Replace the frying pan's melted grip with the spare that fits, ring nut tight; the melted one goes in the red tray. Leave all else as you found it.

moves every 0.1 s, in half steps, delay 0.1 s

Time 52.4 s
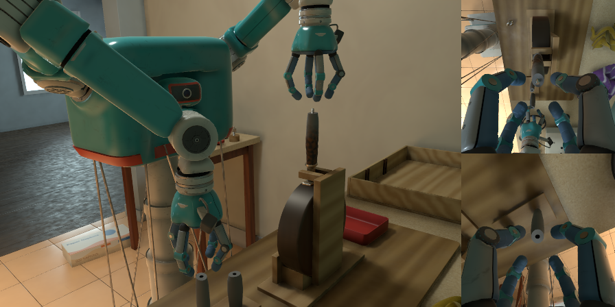C515 R483583390500600500412500548045t500471623i529500623m500529623r471500623e429482381 L540522439499600500600501501045t500529623i529500623m500471623r471500623e542461510

R499538502e519520501 L499530502499496498500e499502498
R498548501e520528498 L499540502499496498500
R500552500 L499540502
R499548502 L499544502500498500500
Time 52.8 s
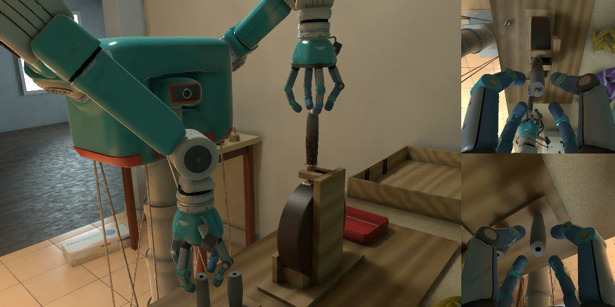C515 R483592390500600500412500548045t500471623i529500623m500529623r471500623e432486381 L540530439501600500600499504045t500529623i529500623m500471623r471500623e542461510

R499540502 L500542500
R498522501 L499540502500498500500
R498506501 L499532502
L498518501
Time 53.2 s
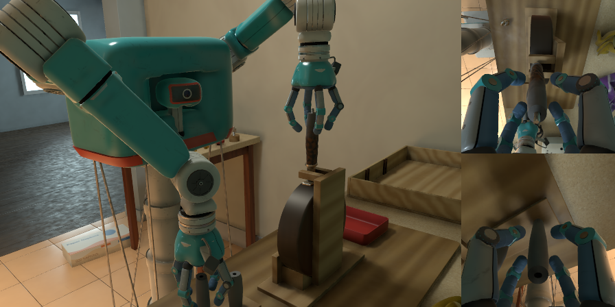C515 R483599390500600500412501548045t500471623i529500623m500529623r471500623e435492381 L540539439500600500600500505045t500529623i529500623m500471623r471500623e544465508

hold
hold
hold
Rt500508500i492500500m500492500r508500500 L497496503t500491500i492500500m500508500r508500500
R498498499t500512500i488500500m500488500r512500500 Lt500494499i495500499m500505499r505500499
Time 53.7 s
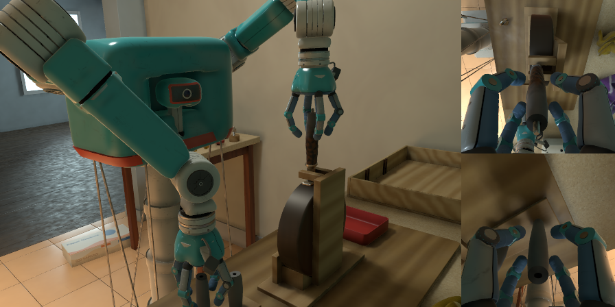C515 R483599390501600500412501548045t500471623i529500623m500529623r471500623e436492381 L540541439500600500600500505044t500529623i529500623m500471623r471500623e544466508

R498498499501500502500t500507500i493500500m500493500r507500500 L496496501t500489496i484500494m500516494r516500494
Rt500507497i489500496m500489496r511500496 Lt500495500i495500500m500505500r505500500
Rt500503500i497500500m500497500r503500500 Lt500498501
Rt500507497i490500496m500490496r511500496 Lt500502501i503500502m500497502r498500502
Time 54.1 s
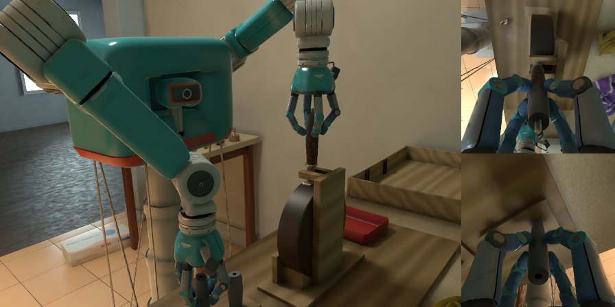C515 R483599390500600500412500548023t500482622i518500622m500518622r482500622e436492381 L539541439500600500600500505024t500519622i519500621m500481621r481500621e544466508

Rt500516492i478500488m500478488r522500488 Lt500489495i484500493m500515493r516500493
Rt500523485i469500477m500468477r532500477 Lt500479488i471500482m500529482r529500482
Rt500520488i472500481m500472481r528500481 Lt500476485i467500476m500533477r533500476
R500492500t500518490i475500484m500474483r526500483 L499494502t500478486i469500478m500530478r531500477
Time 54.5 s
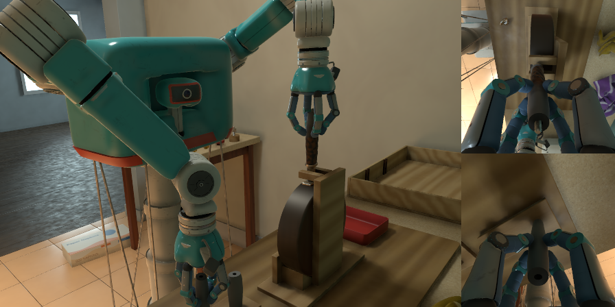C515 R483599390500600500412500548019t500484621i516500621m500516621r484500622e436492381 L539541439500600500600500505019t500516621i517500621m500484621r484500621e544466508

R498472501t500517490i476500485m500475484r525500484 L499472502t500479487i471500479m500529480r529500479
R499450502m500476485 L499448502t500480488i472500481m500528481r528500480
R499432502499502498500t500516491i477500486r524500485 L497428503t500481488m500528482r528500481
R498420501500506500500 L497416503m500527482
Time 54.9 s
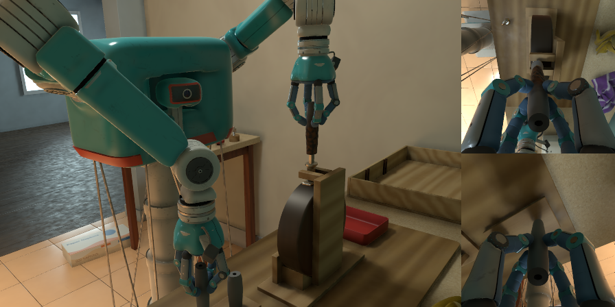C515 R483592390500600500412500548019t500484622i516500621m500516621r484500622e434489381 L539534439500600500600500505019t500516621i516500621m500484621r484500621e543464509

R500408500500512500500e471446508 L499412502i473500482
R501400502500520500500m500477486e470444511 L499412502t500481489r527500482
R506396507500524500500e473444514 L499414504m500527483
R512396511500524500500 L503418512
